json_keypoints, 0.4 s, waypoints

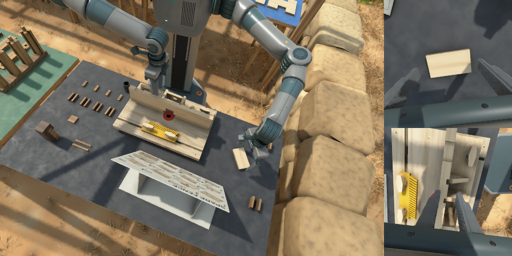R 536 -6 991, 0 0 -100, -98 17 0, 33. L 704 454 860, 0 0 -100, -93 -38 0, 124. Base. Camera 1116 159 1748, -49 3 -87, -18 98 13
{"right": {"points": [536.0, -5.6, 1111.3, 562.1, -10.4, 991.3, 509.9, -1.1, 991.3]}, "left": {"points": [704.8, 454.2, 980.0, 637.6, 426.4, 860.3, 771.1, 481.1, 859.7]}, "base": [0.0, 0.0, 0.000]}

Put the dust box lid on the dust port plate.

{"right": {"points": [602.2, -162.1, 1117.7, 628.1, -167.4, 997.7, 575.8, -158.2, 997.7]}, "left": {"points": [704.7, 454.5, 979.8, 637.6, 426.6, 860.1, 771.0, 481.3, 859.4]}}
